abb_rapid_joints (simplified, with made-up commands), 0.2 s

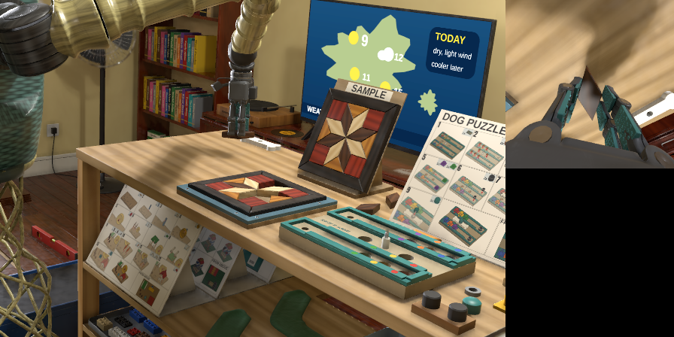R joints 114 29 46 94 -69 -59 -70, 803 -145 993, 1 -1 -100, 86 51 0, 37. Torso joints 745. Base. Camera -739 -1576 1486, 72 64 -28, 68 -73 7
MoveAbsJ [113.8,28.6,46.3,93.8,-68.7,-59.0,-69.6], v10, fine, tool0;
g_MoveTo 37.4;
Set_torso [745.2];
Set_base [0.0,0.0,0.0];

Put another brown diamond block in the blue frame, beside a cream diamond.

MoveAbsJ [116.7,33.2,43.1,99.0,-69.8,-57.8,-65.2], v300, fine, tool0;
g_MoveTo 0.0;
Set_base [0.1,0.1,0.0];
